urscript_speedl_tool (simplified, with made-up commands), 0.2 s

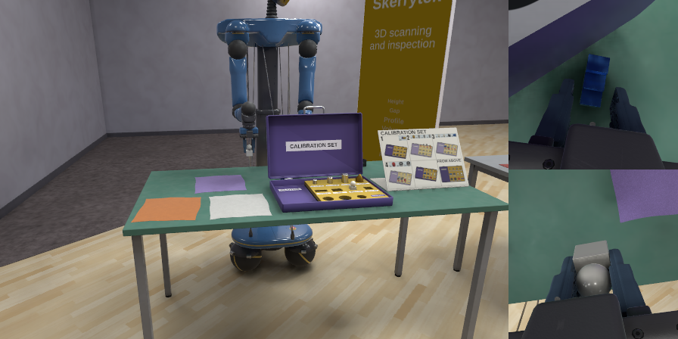R -33 456 1886, 0 100 0, -99 0 -14, 34. L 169 536 1779, -39 77 -51, -80 0 60, 40. Base. Camera 594, 0 29 96, 100 1 0

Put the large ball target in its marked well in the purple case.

right: speedl(in_tool([0.000, 0.000, 0.000, 0.00, 0.00, 0.00]), a=5)
right: rq_move(191)
left: speedl(in_tool([0.001, -0.001, 0.025, 0.00, 0.00, 0.00]), a=5)
left: rq_move(146)
set_base([0.000, 0.000, 0.00])
